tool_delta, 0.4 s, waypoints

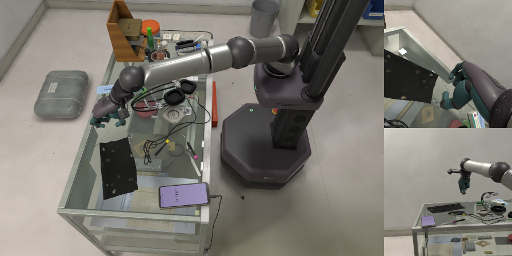R -287 798 580, 0 100 1, -99 0 -10, 22, tips 16 19 107, 17 69 108, 6 43 74, -10 40 67, -21 39 60. Camera 1631, 0 81 58, 100 0 0

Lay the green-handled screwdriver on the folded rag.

R417522510499500501497t500505500i500497499m500501500r500501499l500500500
